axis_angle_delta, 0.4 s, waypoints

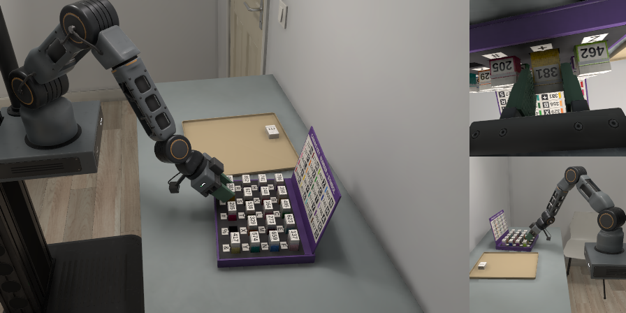R 525 -290 69, 68 -7 -73, 10 99 0, 33. Base. Camera 383 -1138 804, 15 79 -59, 98 -18 2

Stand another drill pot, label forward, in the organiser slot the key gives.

position: 0.0 0.0 -1.0; gripper: 2.9
base: 0.0 0.0 0.0
